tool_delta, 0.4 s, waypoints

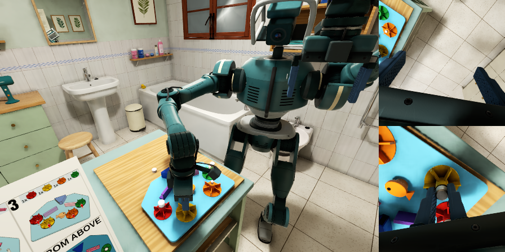R -32 453 355, 0 100 -1, -1 -1 -100, 19. L 296 145 395, 0 100 0, 90 0 -43, 110. Base. Camera 527, -2 48 88, 100 5 0

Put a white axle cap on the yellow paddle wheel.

R500500496501500500481 L500500499 B500500500
